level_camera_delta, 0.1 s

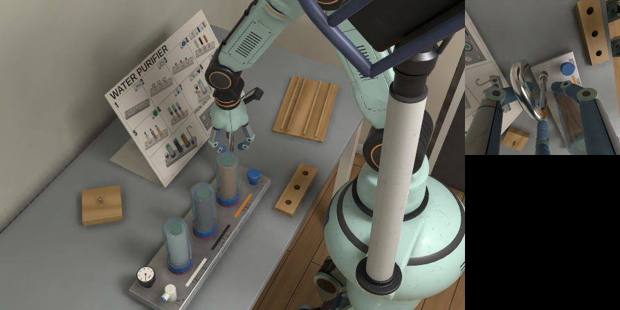R -7 1042 965, 5 100 6, 13 5 -99, 34, tips 0 -25 146, 21 13 146, -21 12 146. Base. Camera 1189, 0 75 66, 100 0 0

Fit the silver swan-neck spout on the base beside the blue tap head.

R500461500t500500500i500500500m500500500 B500500500
